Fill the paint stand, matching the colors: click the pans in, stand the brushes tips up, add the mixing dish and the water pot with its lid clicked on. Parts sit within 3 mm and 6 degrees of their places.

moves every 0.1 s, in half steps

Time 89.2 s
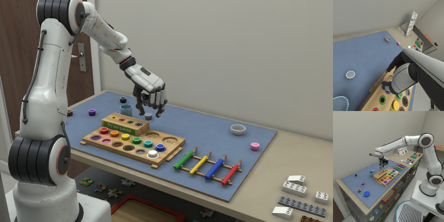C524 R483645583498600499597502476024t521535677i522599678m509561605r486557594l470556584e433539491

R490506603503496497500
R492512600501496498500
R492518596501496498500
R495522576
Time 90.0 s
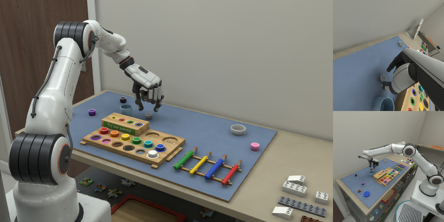C524 R481653612500600499598500478024t521535677i522599678m509561605r486557594l470556584e433562515

hold
R503500497502500499500
hold
hold
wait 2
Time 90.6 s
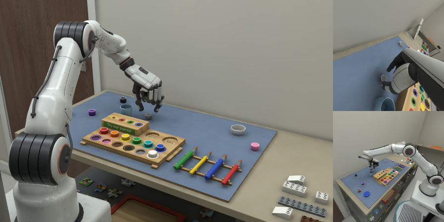C524 R481653612501600500598499478024t521535677i522599678m509561605r486557594l470556584e433561515

hold
R501498496
hold
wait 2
R501504496
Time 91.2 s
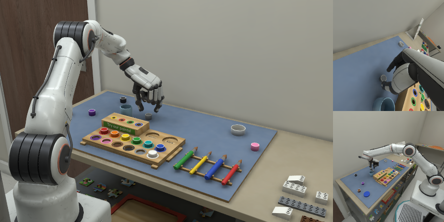C524 R481653611501600500598499478024t521535677i522599678m509561605r486557594l470556584e433561515

R501512496
R501518496
R501520496
R501518496
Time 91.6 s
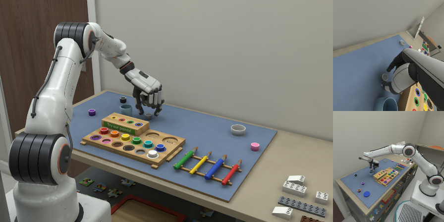C524 R481658611500600500598499478024t521535677i522599678m509561605r486557594l470556584e433562516

R501516498t500504500i499497500
R499510498t500506500i499495500
R499506498t500506500i500495500
Rt500505500i500494500
